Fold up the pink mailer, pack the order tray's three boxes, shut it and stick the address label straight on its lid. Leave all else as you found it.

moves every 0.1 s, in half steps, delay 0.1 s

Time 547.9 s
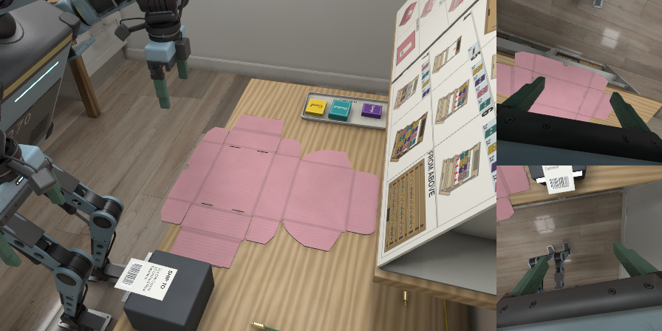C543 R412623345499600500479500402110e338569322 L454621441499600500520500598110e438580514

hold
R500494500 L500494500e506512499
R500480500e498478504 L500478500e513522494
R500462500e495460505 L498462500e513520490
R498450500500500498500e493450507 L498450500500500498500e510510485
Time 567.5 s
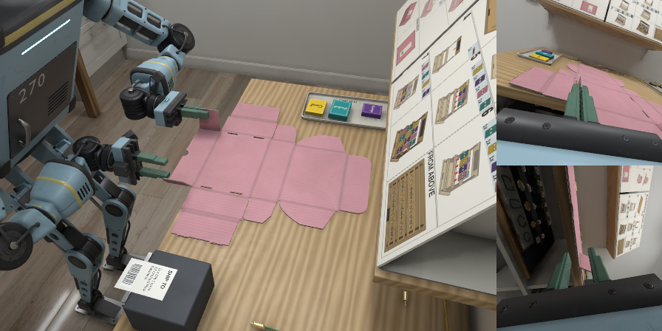C543 R446668428596500471501400504030e367666371 L467656466596500473473493404002e434648555

R558506503510498497500e529496512
R559502497502500500470e529492508
R539498495
hold
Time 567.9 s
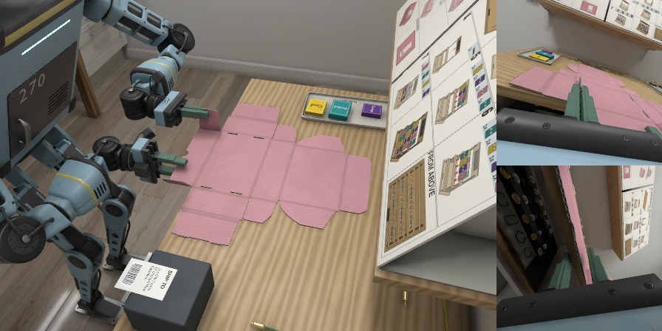C543 R457668428596500471500400500013e372665373 L468656466596500473473493404002e434648555

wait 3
R498504500500500502500
hold
hold
L500498500500500500528
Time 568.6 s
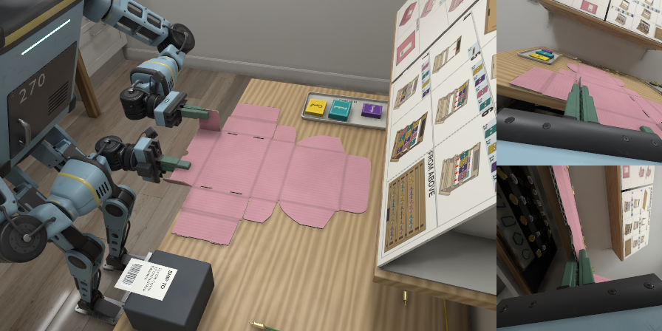C543 R457668428596499471499400499002e373665373 L467656466596500473473493404002e434648555

hold
L500500500
hold
hold
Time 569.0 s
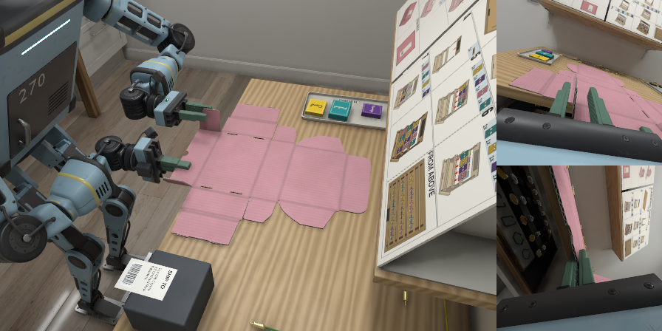C543 R457668428596499471499400500002e373665373 L467656466596500473473493404030e434648555

hold
L505478507498504500500
L512438520496510501500
L525426529493522505495
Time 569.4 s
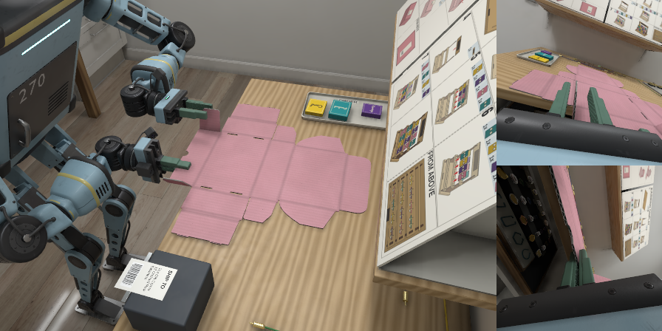C543 R457668428596499472499400500002e373665373 L469650468595500470470492405030e435645559

L537448531489538509500
L543468529484546512496
L543476529486546518500
L543478527487542525497
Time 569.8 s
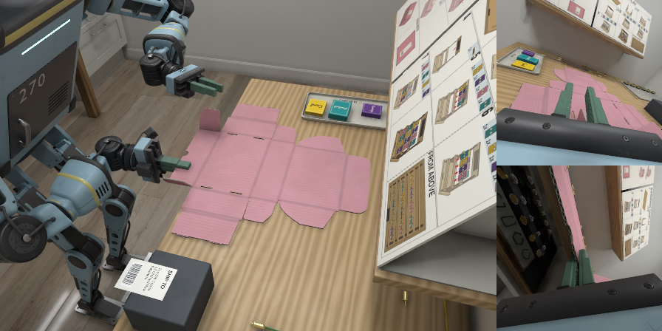C543 R457668428596499472499400500002e372665373 L477641474582505443445479419022e432625581

L543478529486538531500
R498500500502498502500 L545480530486536535496
R498492502503494504500 L545484528487534541500
R496480501509488505500 L547492526486532549485
